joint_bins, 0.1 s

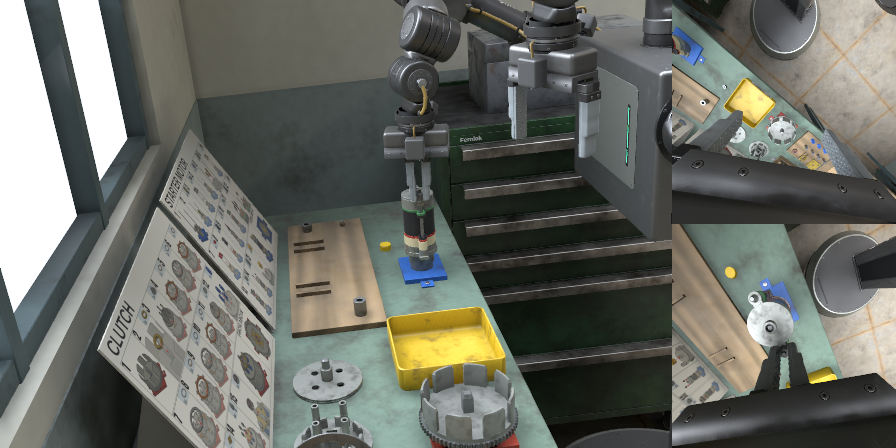R joints 122 10 -107 110 -68 26 115, 453 -62 976, 0 0 -100, -97 24 0, 12. L joints 162 41 -113 130 -78 58 -157, 319 271 1160, 0 0 -100, -47 88 0, 110. Torso joints 637. Base. Camera 638 1265 1490, -2 -92 -39, -99 6 -10

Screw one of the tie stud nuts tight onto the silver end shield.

127 128 130 128 126 128 173 1 129 128 128 128 128 129 127 255 127 128 128 128
